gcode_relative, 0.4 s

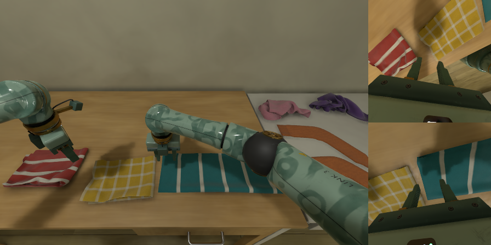R 479 68 876, -1 -2 -100, 2 -100 2, 50. L 421 349 990, 1 0 -100, -72 -70 -1, 39. Base. Head 0 45. Camera 137 0 1408, 71 0 -71, 0 -100 0

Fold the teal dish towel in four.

T1 G91 G1 X-0.8 Y3.2 Z-0.3 A0.0 B-0.1 C-0.6 S49.7
T2 G91 G1 X-2.0 Y0.4 Z1.1 A0.2 B0.2 C0.2 S39.1
